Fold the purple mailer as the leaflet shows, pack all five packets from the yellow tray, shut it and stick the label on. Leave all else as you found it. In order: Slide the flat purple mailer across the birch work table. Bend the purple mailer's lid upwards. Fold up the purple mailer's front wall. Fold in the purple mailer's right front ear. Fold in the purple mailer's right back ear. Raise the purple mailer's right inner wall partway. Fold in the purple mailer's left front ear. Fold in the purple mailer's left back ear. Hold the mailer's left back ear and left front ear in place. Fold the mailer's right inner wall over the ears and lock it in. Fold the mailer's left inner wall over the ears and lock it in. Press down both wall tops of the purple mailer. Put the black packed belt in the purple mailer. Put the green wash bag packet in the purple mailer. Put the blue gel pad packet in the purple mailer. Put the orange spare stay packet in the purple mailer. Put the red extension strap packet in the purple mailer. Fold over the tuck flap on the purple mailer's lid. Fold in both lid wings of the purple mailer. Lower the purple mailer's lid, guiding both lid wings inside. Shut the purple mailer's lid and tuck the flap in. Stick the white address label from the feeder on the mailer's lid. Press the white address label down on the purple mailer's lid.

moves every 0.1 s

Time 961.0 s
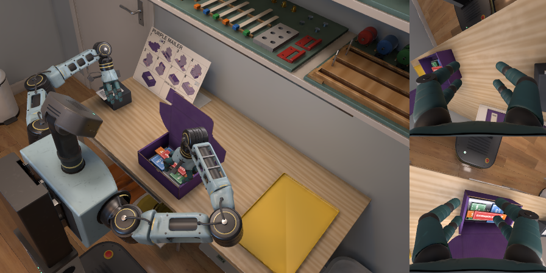C546 R494760454478597512415475545059t519462631i519538631m481538631r481462631e531718374 L419769558523586454462551577061t519539631i519462631m481462631r481538631e355734527

hold
hold
hold
hold
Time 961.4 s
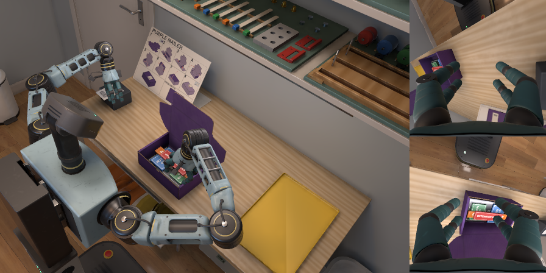C546 R495760453477597512415474545059t519462631i519538631m481538631r481462631e530718374 L420768558522586455462551577061t519539631i519462631m481462631r481538631e355734528

hold
hold
hold
R503498500501501502500 L503497497499499500500
